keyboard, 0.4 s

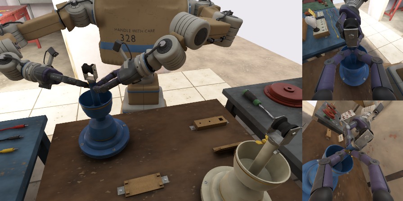R -198 273 436, 97 15 -19, -5 -64 -77, 8, tips 0 -22 147, 0 3 142. L -155 277 436, -86 49 13, 15 0 99, 5, tips 0 10 146, 0 -11 147. Base. Camera 1263, 0 61 80, 100 -1 0

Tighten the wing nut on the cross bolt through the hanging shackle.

R> x8 thumb 0 12 -4 index 0 -10 -3 L> x5
